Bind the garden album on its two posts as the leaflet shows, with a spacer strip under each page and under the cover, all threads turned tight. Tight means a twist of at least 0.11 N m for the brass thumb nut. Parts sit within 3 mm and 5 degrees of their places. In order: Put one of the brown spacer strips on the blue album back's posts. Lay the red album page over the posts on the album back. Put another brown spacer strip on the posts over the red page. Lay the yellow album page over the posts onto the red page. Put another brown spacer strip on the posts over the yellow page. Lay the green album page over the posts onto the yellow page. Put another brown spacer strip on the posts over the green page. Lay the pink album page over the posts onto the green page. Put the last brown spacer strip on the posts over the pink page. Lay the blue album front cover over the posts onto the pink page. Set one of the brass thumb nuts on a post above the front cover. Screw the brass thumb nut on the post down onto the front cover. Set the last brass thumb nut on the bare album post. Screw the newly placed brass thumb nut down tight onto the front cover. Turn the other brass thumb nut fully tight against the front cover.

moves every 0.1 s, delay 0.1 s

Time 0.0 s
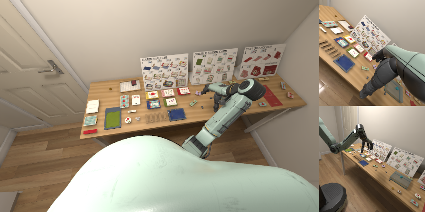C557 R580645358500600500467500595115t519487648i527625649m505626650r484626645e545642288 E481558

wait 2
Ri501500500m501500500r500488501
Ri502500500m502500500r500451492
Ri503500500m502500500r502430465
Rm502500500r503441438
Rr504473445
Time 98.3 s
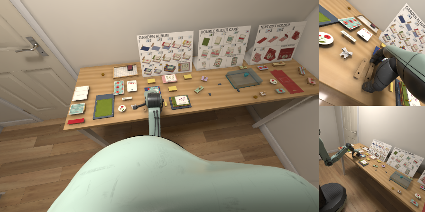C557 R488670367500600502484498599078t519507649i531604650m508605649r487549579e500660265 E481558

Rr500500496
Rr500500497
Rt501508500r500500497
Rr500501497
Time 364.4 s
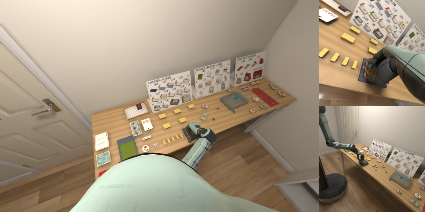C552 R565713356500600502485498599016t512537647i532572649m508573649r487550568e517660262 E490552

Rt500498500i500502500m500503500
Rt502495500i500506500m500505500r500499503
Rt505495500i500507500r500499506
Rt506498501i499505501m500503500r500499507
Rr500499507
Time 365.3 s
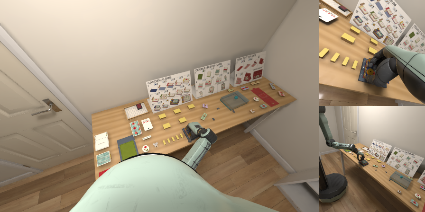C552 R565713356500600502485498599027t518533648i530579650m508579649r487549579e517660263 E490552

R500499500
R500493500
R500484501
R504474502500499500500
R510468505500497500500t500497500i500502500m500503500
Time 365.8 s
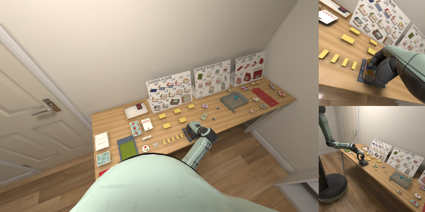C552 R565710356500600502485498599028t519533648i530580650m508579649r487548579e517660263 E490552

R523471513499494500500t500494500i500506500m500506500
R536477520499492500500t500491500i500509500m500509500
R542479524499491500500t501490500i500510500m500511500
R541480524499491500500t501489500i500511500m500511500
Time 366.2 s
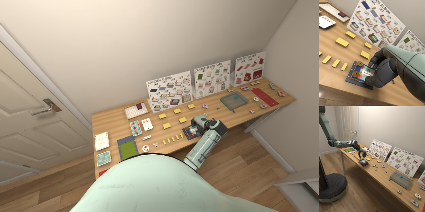C552 R575697361500600501477499597039t519527648i531586650m508585649r487548580e528656273 E490552

R535482520499492500500t500489500i500511500m500511500
R528485515500494500500t500491500i500508500m500508500
R519490510500496499500
R511494506500497499500i500502500
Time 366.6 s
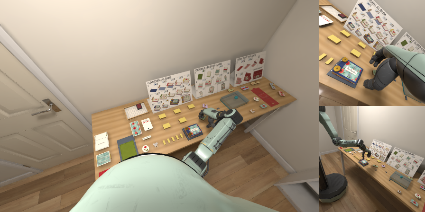C552 R591690370499600500465500594065t519514648i531599650m508599649r487548580e544645286 E490552

hold
hold
R499500500
hold
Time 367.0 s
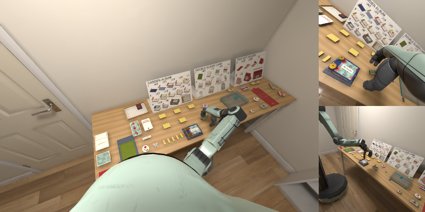C552 R594688372500600500463500593069t520512648i531601650m508600649r487548580e547642288 E490552

R500500500
hold
hold
hold
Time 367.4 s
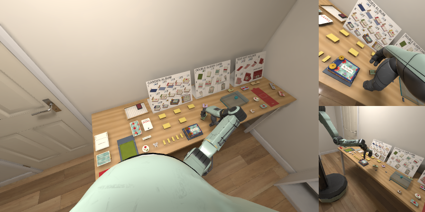C552 R594688372500600500463500593069t520512648i531601650m508600649r487548580e547642288 E490552

hold
hold
hold
hold
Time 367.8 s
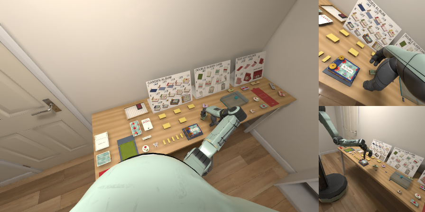C552 R594688372500600500463500593069t520512648i531601650m508600649r487548580e547643288 E490552

done
